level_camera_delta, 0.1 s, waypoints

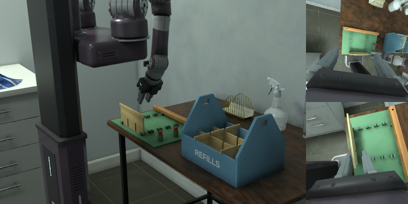R -57 531 1712, -31 82 48, 85 1 53, 30. L -128 254 1967, 38 92 -10, 44 -28 -85, 94. Base. Camera 701, -1 30 95, 100 3 0

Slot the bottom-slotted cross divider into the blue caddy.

R458527534503500501500 L500500499500500500500 B501499500
